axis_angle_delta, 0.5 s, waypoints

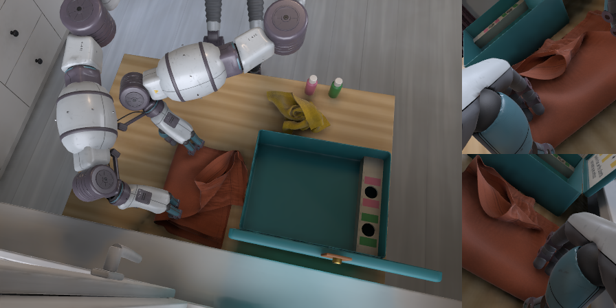R 958 -217 808, 1 0 -100, 22 97 0, 46, tips 21 25 153, 30 91 155, 6 91 154. L 755 -165 805, 1 0 -100, -40 -91 -1, 46, tips 21 -25 153, 30 -91 154, 6 -91 154. Camera 1217 38 1873, -37 -4 -93, 0 100 -4

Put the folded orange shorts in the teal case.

right position: 0.1 0.0 -1.8; rotation: -0.81 -0.55 -0.20 0.2; gripper: 4.6; thumb: 0.0 0.0 0.0; index: 0.0 0.0 0.0; middle: 0.0 0.0 0.0
left position: 0.1 0.0 -1.8; rotation: 0.12 -0.53 0.84 0.3; gripper: 4.6; thumb: 0.0 0.0 0.0; index: 0.0 0.0 0.0; middle: 0.0 -0.1 0.1
